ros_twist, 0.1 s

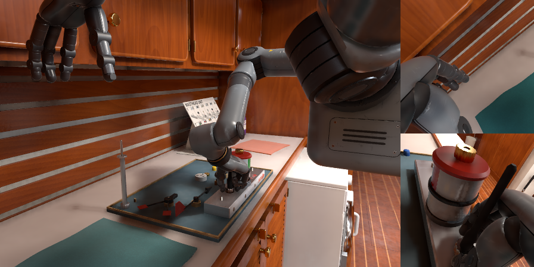R 381 -122 64, 22 -23 -95, -60 -80 5, 27, tips 17 25 124, 25 68 124, 6 68 124, -13 41 66. L 428 335 397, 0 0 -100, -100 0 0, 96, tips 17 13 122, 29 -106 123, 6 -107 125, -18 -107 121. Base. Camera 47 630 390, 49 -85 -20, -87 -50 -1

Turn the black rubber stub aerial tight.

right_twist: {linear: {x: -0.007, y: 0.005, z: 0.004}, angular: {x: -0.01, y: -0.02, z: 0.19}}
right_gripper: {position: 0.015}
right_thumb: {thumb_x: 0.000, thumb_y: 0.000, thumb_z: 0.000}
right_index: {index_x: 0.001, index_y: -0.010, index_z: 0.000}
right_middle: {middle_x: 0.000, middle_y: -0.010, middle_z: 0.000}
right_ring: {ring_x: 0.000, ring_y: 0.000, ring_z: 0.000}
left_twist: {linear: {x: 0.000, y: 0.000, z: 0.000}, angular: {x: 0.00, y: 0.00, z: 0.00}}
left_gripper: {position: 0.096}
left_thumb: {thumb_x: 0.000, thumb_y: 0.000, thumb_z: 0.000}
left_index: {index_x: 0.000, index_y: 0.000, index_z: 0.000}
left_middle: {middle_x: 0.000, middle_y: 0.000, middle_z: 0.000}
left_ring: {ring_x: 0.000, ring_y: 0.000, ring_z: 0.000}
cmd_vel: {linear: {x: 0.000, y: 0.000}, angular: {z: 0.00}}
